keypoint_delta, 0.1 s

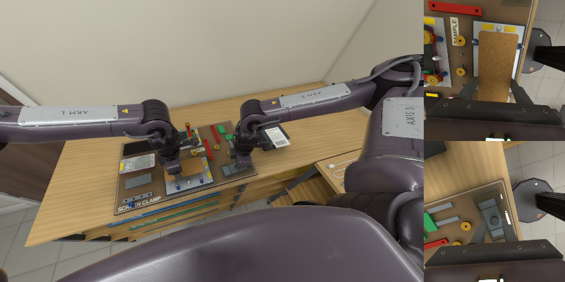R 114 562 283, 0 100 0, 7 0 -100, 34. L -138 525 244, 0 100 0, 28 0 -96, 73. Base. Camera 626, 0 81 59, 100 0 0

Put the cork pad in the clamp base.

R499500500 L508523501500499506503499495 B500500500
